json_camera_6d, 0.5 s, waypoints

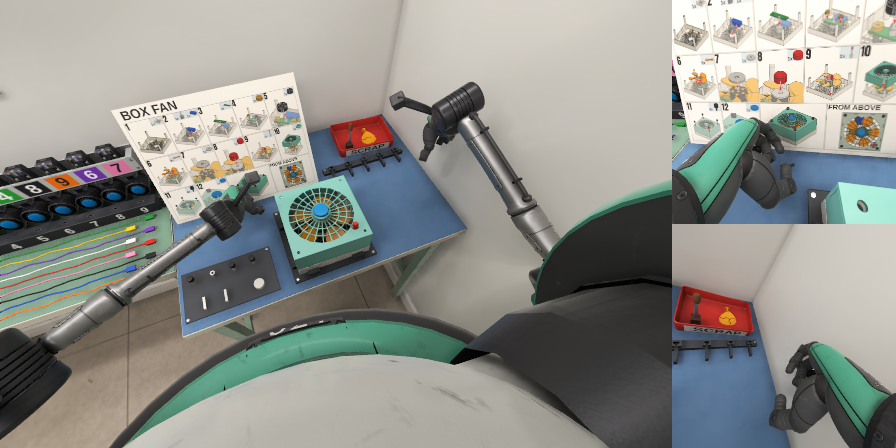R 225 -188 655, -1 50 87, 36 -81 47, 20, tips 17 22 106, 17 72 108, 6 43 75, -10 40 66, -21 39 60. L -223 -57 726, 35 13 93, 72 60 -36, 8, tips 17 -31 106, 18 -64 108, 6 -44 74, -10 -40 66, -21 -39 59. Base. Head -15 59. Camera 1434, 0 -51 -86
{"right": {"position": [0.225, -0.188, 0.655], "rotation": [-0.934, -0.313, 0.171, 0.357, -0.806, 0.472], "gripper": 0.020, "thumb": [0.017, 0.022, 0.106], "index": [0.017, 0.072, 0.108], "middle": [0.006, 0.043, 0.075], "ring": [-0.010, 0.040, 0.066], "little": [-0.021, 0.039, 0.060]}, "left": {"position": [-0.223, -0.057, 0.726], "rotation": [0.600, -0.791, -0.121, 0.717, 0.599, -0.356], "gripper": 0.008, "thumb": [0.017, -0.031, 0.106], "index": [0.018, -0.064, 0.108], "middle": [0.006, -0.044, 0.074], "ring": [-0.010, -0.040, 0.066], "little": [-0.021, -0.039, 0.059]}, "base": [0.000, 0.000, 0.000], "head": [-0.261, 1.024]}

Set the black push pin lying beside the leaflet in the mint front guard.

{"right": {"position": [0.224, -0.188, 0.655], "rotation": [-0.934, -0.313, 0.171, 0.357, -0.806, 0.472], "gripper": 0.020, "thumb": [0.016, 0.022, 0.106], "index": [0.016, 0.072, 0.107], "middle": [0.006, 0.043, 0.074], "ring": [-0.010, 0.040, 0.065], "little": [-0.022, 0.039, 0.059]}, "left": {"position": [-0.225, -0.035, 0.761], "rotation": [0.594, -0.796, -0.111, 0.724, 0.590, -0.357], "gripper": 0.008, "thumb": [0.017, -0.031, 0.106], "index": [0.017, -0.064, 0.108], "middle": [0.006, -0.044, 0.075], "ring": [-0.010, -0.040, 0.066], "little": [-0.021, -0.039, 0.059]}, "base": [0.000, 0.000, 0.000], "head": [-0.261, 1.024]}
